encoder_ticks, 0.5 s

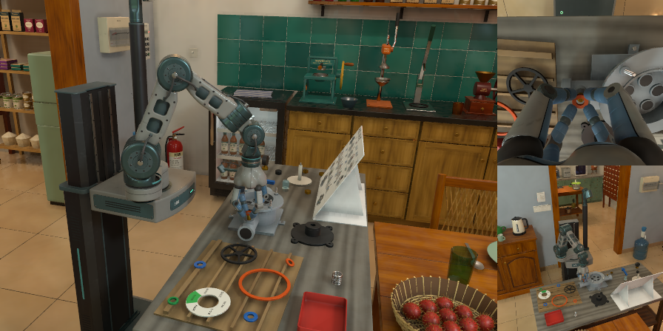R joints 63 -91 15 120 0 45 -22, 425 7 98, 0 0 -100, 64 77 0, 24, tips 0 -21 158, 22 0 157, 0 22 157, -21 0 157. Torso joints 582. Base. Camera 816 -1187 705, -30 89 -34, 94 33 3
2765,1009,2219,3418,2050,2557,1797,24,0,-21,158,22,0,157,0,22,157,-21,0,157,582,0,0,2048

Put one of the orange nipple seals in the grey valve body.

2762,1012,2244,3425,2050,2527,1798,9,0,-17,156,18,0,156,0,17,156,-18,0,156,583,0,0,2048
